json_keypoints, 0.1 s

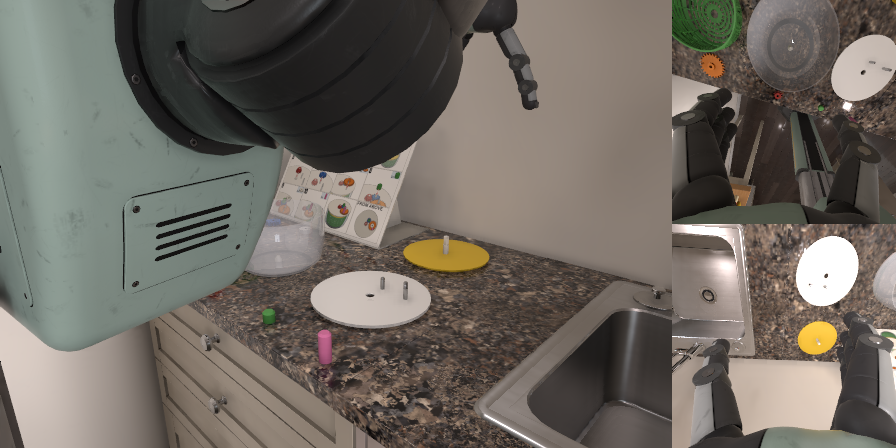R 538 -116 348, 0 0 -100, 0 100 0, 126, tips 0 -75 145, 23 74 147, 0 74 147, -23 74 147. L 447 299 299, 0 0 -100, 11 -99 0, 116, tips 0 68 145, 23 -66 147, 0 -66 147, -23 -66 147. Base. Camera -120 -399 386, 73 61 -31, 63 -77 -2
{"right": {"points": [538.0, -115.7, 468.0, 537.7, -188.8, 348.0, 537.8, -42.7, 348.0], "thumb": [0.0, -75.3, 145.1], "index": [23.0, 73.6, 146.7], "middle": [0.0, 73.6, 146.7], "ring": [-23.0, 73.6, 146.7]}, "left": {"points": [446.8, 299.1, 418.8, 454.0, 230.9, 299.0, 439.1, 366.4, 298.5], "thumb": [0.0, 68.1, 145.3], "index": [23.0, -65.9, 146.9], "middle": [0.0, -65.9, 146.9], "ring": [-23.0, -65.9, 146.9]}, "base": [0.0, 0.0, 0.000]}

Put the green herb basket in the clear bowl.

{"right": {"points": [538.0, -114.1, 468.1, 537.8, -187.4, 348.3, 537.9, -41.4, 347.9]}, "left": {"points": [469.8, 345.8, 383.6, 484.5, 287.8, 263.9, 456.3, 402.9, 263.3], "thumb": [0.0, 50.1, 148.3], "index": [23.0, -57.9, 148.9], "middle": [0.0, -57.9, 148.9], "ring": [-23.0, -57.9, 148.9]}}
